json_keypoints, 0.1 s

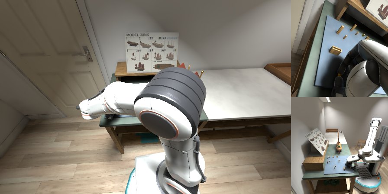R 474 310 10, 3 -1 -100, 91 -41 3, 0, tips 24 50 154, 26 79 156, 9 62 99, -14 57 88, -30 57 79. Base. Head -8 47. Camera 20 147 648, 67 -10 -73, -14 -99 0
{"arm": {"points": [470.6, 311.6, 130.2, 464.7, 314.5, 10.0, 482.9, 306.2, 10.6], "thumb": [24.2, 49.8, 153.6], "index": [26.0, 79.1, 156.0], "middle": [9.0, 61.8, 98.8], "ring": [-14.0, 57.3, 88.2], "little": [-29.8, 56.7, 79.3]}, "base": [0.0, 0.0, 0.000], "head": [-0.140, 0.822]}

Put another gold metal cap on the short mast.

{"arm": {"points": [470.6, 311.6, 130.3, 464.7, 314.5, 10.1, 482.9, 306.3, 10.7], "thumb": [24.6, 55.3, 151.8], "index": [26.8, 75.0, 153.4], "middle": [9.0, 61.8, 94.8], "ring": [-14.0, 58.3, 84.2], "little": [-29.8, 57.7, 76.4]}, "base": [0.0, -0.2, 0.000]}
